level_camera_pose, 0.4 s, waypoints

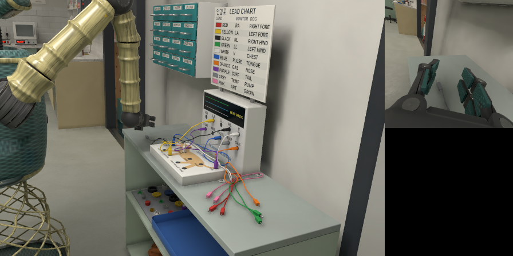R -204 468 1640, 16 32 93, 98 0 -17, 54. Base. Camera 1328, 1 29 96, 100 -4 0
R449617660516532593598500483054 B500500500

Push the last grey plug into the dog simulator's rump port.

R448627665516532593599500483055
